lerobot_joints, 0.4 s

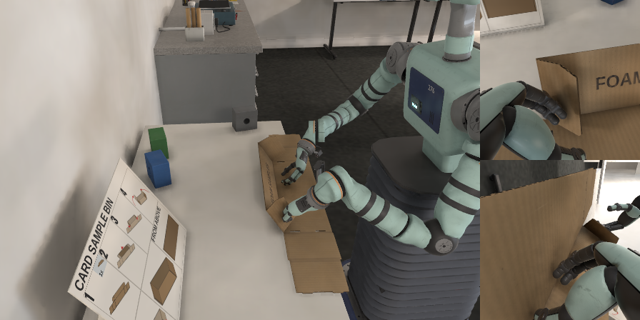R joints 16 40 -35 113 44 -42 -44, 463 -128 747, 72 -3 -70, 6 100 2, 42, tips 13 12 104, 18 65 105, 4 67 105. L joints 22 13 -9 111 60 -105 85, 470 110 791, -17 -59 -79, -92 -19 34, 41, tips 12 -12 104, 17 -64 105, 3 -67 105. Torso joints 213. Base. Camera 695 955 1511, -6 -84 -53, -100 7 -1
{"right_j1.pos": 16.2, "right_j2.pos": 39.5, "right_j3.pos": -34.8, "right_j4.pos": 112.9, "right_j5.pos": 43.5, "right_j6.pos": -41.7, "right_j7.pos": -44.4, "right_grip.pos": 52, "right_thumb_x.pos": 12.9, "right_thumb_y.pos": 11.8, "right_thumb_z.pos": 104.3, "right_index_x.pos": 17.8, "right_index_y.pos": 65.4, "right_index_z.pos": 105.4, "right_middle_x.pos": 3.6, "right_middle_y.pos": 66.6, "right_middle_z.pos": 105.1, "left_j1.pos": 21.6, "left_j2.pos": 13.1, "left_j3.pos": -9.3, "left_j4.pos": 110.6, "left_j5.pos": 60.4, "left_j6.pos": -105.3, "left_j7.pos": 84.9, "left_grip.pos": 50, "left_thumb_x.pos": 12.5, "left_thumb_y.pos": -12.4, "left_thumb_z.pos": 104.3, "left_index_x.pos": 17.4, "left_index_y.pos": -64.2, "left_index_z.pos": 104.6, "left_middle_x.pos": 3.5, "left_middle_y.pos": -66.9, "left_middle_z.pos": 104.9, "t1.pos": 213.1, "forward.pos": 0.0, "left.pos": 0.0, "turn_left.pos": 0.0}

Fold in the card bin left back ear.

{"right_j1.pos": 16.7, "right_j2.pos": 39.0, "right_j3.pos": -35.4, "right_j4.pos": 111.8, "right_j5.pos": 43.4, "right_j6.pos": -42.8, "right_j7.pos": -44.3, "right_grip.pos": 58, "right_thumb_x.pos": 12.7, "right_thumb_y.pos": 12.0, "right_thumb_z.pos": 104.1, "right_index_x.pos": 26.8, "right_index_y.pos": 75.3, "right_index_z.pos": 105.1, "right_middle_x.pos": 3.6, "right_middle_y.pos": 66.9, "right_middle_z.pos": 105.5, "left_j1.pos": 25.8, "left_j2.pos": 13.6, "left_j3.pos": -15.3, "left_j4.pos": 104.5, "left_j5.pos": 55.8, "left_j6.pos": -100.4, "left_j7.pos": 88.7, "left_grip.pos": 50, "left_thumb_x.pos": 12.3, "left_thumb_y.pos": -11.8, "left_thumb_z.pos": 103.9, "left_index_x.pos": 18.7, "left_index_y.pos": -65.5, "left_index_z.pos": 104.9, "left_middle_x.pos": 3.5, "left_middle_y.pos": -66.9, "left_middle_z.pos": 104.8, "t1.pos": 212.1, "forward.pos": 0.1, "left.pos": 0.0, "turn_left.pos": 0.0}
